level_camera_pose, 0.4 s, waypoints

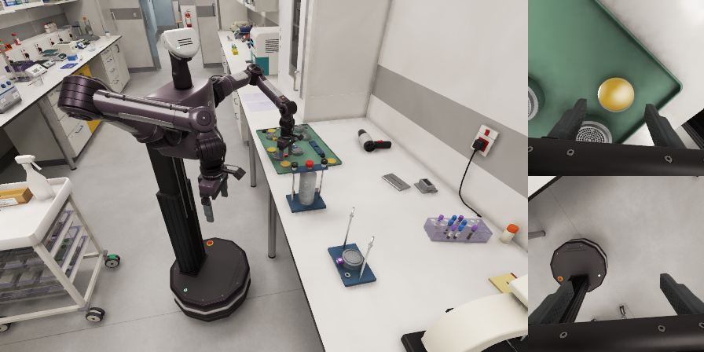R -153 586 644, 0 100 0, -25 0 -97, 110. L 117 833 1332, 0 100 0, -63 0 -78, 73. Base. Camera 901, -1 59 81, 100 1 0
R462646411500600500475500403110 L529708583500600500437500422073 B500500500

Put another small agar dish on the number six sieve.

L530719583500600500437500422073
